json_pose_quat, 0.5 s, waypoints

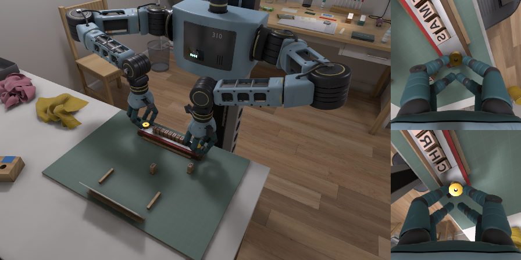R 351 -133 52, 0 0 -100, 88 -47 0, 21, tips 18 -18 132, 19 19 131, -19 11 129, -19 -12 129. L 373 112 52, 0 0 -100, -87 50 0, 18, tips 18 17 131, 19 -18 131, -19 -7 127, -19 8 128. Base. Camera 915 352 659, -67 -32 -66, -46 89 4
{"right": {"position": [0.351, -0.133, 0.052], "rotation": [0.000, 0.856, 0.516, 0.001], "gripper": 0.021, "thumb": [0.018, -0.018, 0.132], "index": [0.019, 0.019, 0.131], "middle": [-0.019, 0.011, 0.129], "ring": [-0.019, -0.012, 0.129]}, "left": {"position": [0.373, 0.112, 0.052], "rotation": [0.001, 0.500, -0.866, -0.001], "gripper": 0.018, "thumb": [0.018, 0.017, 0.131], "index": [0.019, -0.018, 0.131], "middle": [-0.019, -0.007, 0.127], "ring": [-0.019, 0.008, 0.128]}, "base": [0.000, 0.000, 0.000]}

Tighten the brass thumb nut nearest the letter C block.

{"right": {"position": [0.342, -0.119, 0.052], "rotation": [0.000, 0.999, 0.052, 0.000], "gripper": 0.004, "thumb": [0.018, -0.016, 0.130], "index": [0.019, 0.014, 0.130], "middle": [-0.019, 0.012, 0.129], "ring": [-0.019, -0.012, 0.130]}, "left": {"position": [0.377, 0.108, 0.053], "rotation": [-0.002, 0.379, -0.925, 0.001], "gripper": 0.021, "thumb": [0.018, 0.019, 0.131], "index": [0.019, -0.020, 0.131], "middle": [-0.019, -0.010, 0.128], "ring": [-0.019, 0.010, 0.128]}}
